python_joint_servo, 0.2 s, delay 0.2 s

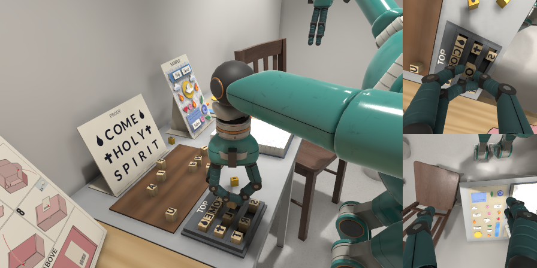R joints 154 90 -77 127 134 -104 -14, 328 -216 1043, 0 0 -100, 0 100 0, 126, tips 0 -75 146, 12 74 147, -12 74 147. L joints 145 125 -113 125 -82 89 -131, 361 436 844, 0 0 -100, -94 -35 0, 0, tips 0 13 146, 12 -16 147, -12 9 131. Torso joints 330. Base. Camera 195 842 1223, 43 -77 -47, -88 -47 -4
right.servo_j([2.692, 1.576, -1.340, 2.213, 2.331, -1.816, -0.253])
right.gripper.move(0.126)
right.move_thumb(0.000, -0.075, 0.146)
right.move_index(0.012, 0.074, 0.147)
right.move_middle(-0.012, 0.074, 0.147)
left.servo_j([2.530, 2.174, -1.966, 2.190, -1.429, 1.546, -2.286])
left.gripper.move(0.000)
left.move_thumb(0.000, 0.013, 0.146)
left.move_index(0.012, -0.016, 0.147)
left.move_middle(-0.012, 0.009, 0.131)
torso.move(0.330)
base.move(0.000, 0.000, 0.000)

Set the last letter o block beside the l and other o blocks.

left.servo_j([2.490, 2.185, -2.000, 2.201, -1.466, 1.467, -2.239])
left.move_thumb(0.000, 0.005, 0.143)
left.move_index(0.012, -0.010, 0.145)
left.move_middle(-0.012, 0.011, 0.130)
